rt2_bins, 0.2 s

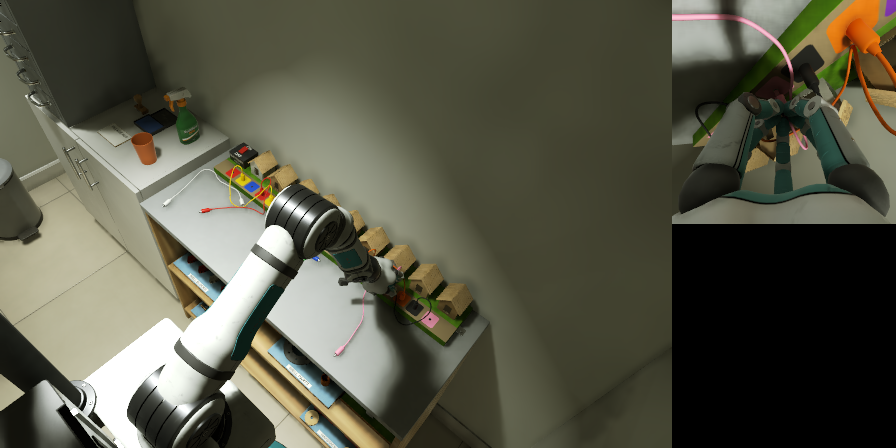R 716 6 65, 57 -12 -81, 80 -12 59, 10, tips 0 -13 145, 10 -3 144, 9 10 145, -9 10 145, -11 -4 144. Base. Camera 16 -319 1203, 51 39 -77, 66 -75 6

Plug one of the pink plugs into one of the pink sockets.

0 126 128 128 126 112 128 255 128 128 128 128 128 128 128 128 128 128 128 128 128 128 128 128 128 128
